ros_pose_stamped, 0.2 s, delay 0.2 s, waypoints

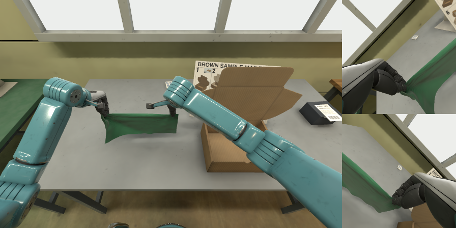R 534 -7 1008, 0 0 -100, 100 -1 0, 0, tips 15 40 125, 22 50 126, 8 50 125. L 534 277 1008, 0 0 -100, -100 0 0, 0, tips 16 -39 125, 22 -51 126, 6 -51 125. Base. Head 0 48. Camera 116 0 1466, 67 0 -74, 0 -100 0
right_pose: {position: {x: 0.5335, y: -0.0072, z: 1.0079}, orientation: {x: -0.710, y: -0.704, z: 0.001, w: 0.001}}
right_gripper: {position: 0.0000}
right_thumb: {thumb_x: 0.0153, thumb_y: 0.0400, thumb_z: 0.1249}
right_index: {index_x: 0.0218, index_y: 0.0503, index_z: 0.1256}
right_middle: {middle_x: 0.0077, middle_y: 0.0502, middle_z: 0.1254}
left_pose: {position: {x: 0.5341, y: 0.2768, z: 1.0081}, orientation: {x: 0.708, y: -0.707, z: 0.000, w: 0.002}}
left_gripper: {position: 0.0000}
left_thumb: {thumb_x: 0.0163, thumb_y: -0.0391, thumb_z: 0.1250}
left_index: {index_x: 0.0222, index_y: -0.0508, index_z: 0.1258}
left_middle: {middle_x: 0.0056, middle_y: -0.0508, middle_z: 0.1246}
base: {forward: 0.0000, left: 0.0000, turn_left: 0.000}
head: {pan: 0.001, tilt: 0.840}

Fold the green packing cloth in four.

right_pose: {position: {x: 0.5045, y: -0.0072, z: 1.0049}, orientation: {x: -0.710, y: -0.704, z: 0.002, w: 0.000}}
right_thumb: {thumb_x: 0.0197, thumb_y: 0.0752, thumb_z: 0.1072}
right_index: {index_x: 0.0180, index_y: 0.0276, index_z: 0.1143}
right_middle: {middle_x: 0.0051, middle_y: 0.0388, middle_z: 0.1191}
left_pose: {position: {x: 0.5051, y: 0.2778, z: 1.0051}, orientation: {x: 0.708, y: -0.706, z: -0.001, w: 0.001}}
left_thumb: {thumb_x: 0.0191, thumb_y: -0.0746, thumb_z: 0.1064}
left_index: {index_x: 0.0187, index_y: -0.0265, index_z: 0.1130}
left_middle: {middle_x: 0.0046, middle_y: -0.0412, middle_z: 0.1188}
base: {forward: 0.0002, left: -0.0005, turn_left: -0.001}
